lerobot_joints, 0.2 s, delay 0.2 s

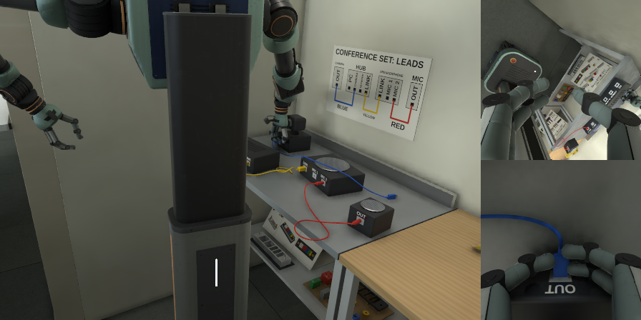R joints 32 27 40 24 -76 -28, 527 -500 33, 1 0 -100, 99 12 1, 9, tips 0 -15 130, 12 9 130, -12 14 131. L joints -55 112 107 163 -26 89, 375 348 177, 13 -57 -81, 59 -62 52, 30, tips 0 24 146, 12 -23 147, -12 -23 147. Torso joints 896. Base. Camera -897 212 608, 87 -32 -39, -33 -94 3
{"right_j1.pos": 32.1, "right_j2.pos": 27.1, "right_j3.pos": 39.9, "right_j4.pos": 23.8, "right_j5.pos": -75.6, "right_j6.pos": -28.0, "right_grip.pos": 7, "right_thumb_x.pos": 0.0, "right_thumb_y.pos": -14.5, "right_thumb_z.pos": 130.1, "right_index_x.pos": 11.5, "right_index_y.pos": 9.0, "right_index_z.pos": 129.5, "right_middle_x.pos": -11.5, "right_middle_y.pos": 13.7, "right_middle_z.pos": 130.7, "left_j1.pos": -55.3, "left_j2.pos": 111.6, "left_j3.pos": 106.6, "left_j4.pos": 163.3, "left_j5.pos": -25.8, "left_j6.pos": 88.8, "left_grip.pos": 23, "left_thumb_x.pos": 0.0, "left_thumb_y.pos": 23.9, "left_thumb_z.pos": 145.6, "left_index_x.pos": 11.5, "left_index_y.pos": -22.8, "left_index_z.pos": 146.8, "left_middle_x.pos": -11.5, "left_middle_y.pos": -22.8, "left_middle_z.pos": 146.8, "t1.pos": 896.0, "forward.pos": 0.0, "left.pos": 0.0, "turn_left.pos": 0.0}

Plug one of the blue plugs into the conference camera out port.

{"right_j1.pos": 24.5, "right_j2.pos": 29.5, "right_j3.pos": 49.5, "right_j4.pos": 30.4, "right_j5.pos": -71.8, "right_j6.pos": -28.6, "right_grip.pos": 0, "right_thumb_x.pos": 0.0, "right_thumb_y.pos": 0.0, "right_thumb_z.pos": 120.4, "right_index_x.pos": 11.5, "right_index_y.pos": -2.2, "right_index_z.pos": 123.5, "right_middle_x.pos": -11.5, "right_middle_y.pos": 1.0, "right_middle_z.pos": 123.8, "left_j1.pos": -55.4, "left_j2.pos": 111.8, "left_j3.pos": 106.7, "left_j4.pos": 163.8, "left_j5.pos": -25.7, "left_j6.pos": 88.5, "left_grip.pos": 24, "left_thumb_x.pos": 0.0, "left_thumb_y.pos": 24.4, "left_thumb_z.pos": 146.0, "left_index_x.pos": 11.5, "left_index_y.pos": -23.1, "left_index_z.pos": 146.9, "left_middle_x.pos": -11.5, "left_middle_y.pos": -23.1, "left_middle_z.pos": 146.9, "t1.pos": 896.0, "forward.pos": 0.2, "left.pos": 0.0, "turn_left.pos": 0.0}
